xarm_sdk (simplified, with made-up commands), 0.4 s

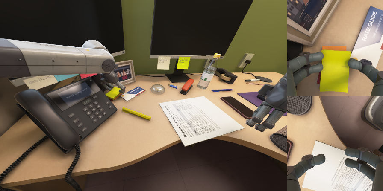R 540 -430 86, 0 0 -100, -57 82 0, 35, tips 0 -27 130, 12 25 130, -12 25 131. L 836 87 28, 33 -15 -93, -48 -88 -3, 45, tips 0 33 130, 12 -29 131, -12 -30 130. Head -6 8. Camera 364 -12 342, 80 -11 -60, -10 -99 5
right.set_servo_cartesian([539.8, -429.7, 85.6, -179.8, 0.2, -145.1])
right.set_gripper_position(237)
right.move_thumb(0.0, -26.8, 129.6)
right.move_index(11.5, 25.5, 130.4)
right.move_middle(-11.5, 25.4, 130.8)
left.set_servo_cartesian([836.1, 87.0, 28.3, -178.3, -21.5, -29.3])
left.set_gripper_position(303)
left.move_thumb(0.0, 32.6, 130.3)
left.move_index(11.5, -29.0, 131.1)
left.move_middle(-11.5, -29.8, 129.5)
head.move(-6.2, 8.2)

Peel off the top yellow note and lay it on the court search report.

right.set_servo_cartesian([540.4, -429.6, 86.2, -179.8, 0.2, -145.1])
right.set_gripper_position(238)
right.move_thumb(0.0, -26.7, 129.7)
right.move_index(11.5, 25.6, 130.3)
right.move_middle(-11.5, 26.1, 130.3)
left.set_servo_cartesian([836.4, 86.5, 27.0, -178.7, -22.0, -29.1])
left.set_gripper_position(204)
left.move_thumb(0.0, 25.1, 127.6)
left.move_index(11.5, -23.4, 129.4)
left.move_middle(-11.5, -24.3, 129.4)
